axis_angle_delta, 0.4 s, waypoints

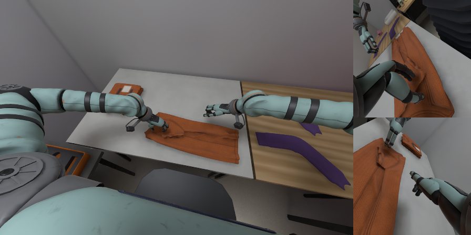R 455 -95 895, 0 0 -100, 49 87 0, 0, tips 54 80 67, 20 68 88, 4 71 93. L 355 173 858, 0 13 -99, -19 97 13, 40, tips 12 -13 104, 18 -66 105, 4 -66 105. Base. Head 12 52. Camera 114 16 1388, 52 13 -84, 21 -98 -2

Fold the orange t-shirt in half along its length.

right position: 0.0 0.0 0.0; thumb: -0.1 0.0 -0.1; index: 0.0 0.0 -0.1; middle: 0.0 -0.1 0.0
left position: 4.6 -3.0 5.3; rotation: -0.87 0.01 -0.50 4.9; gripper: 4.1; thumb: 0.0 0.0 0.0; index: 0.0 0.0 0.0; middle: 0.0 0.0 0.0
head: 0.1 -0.1
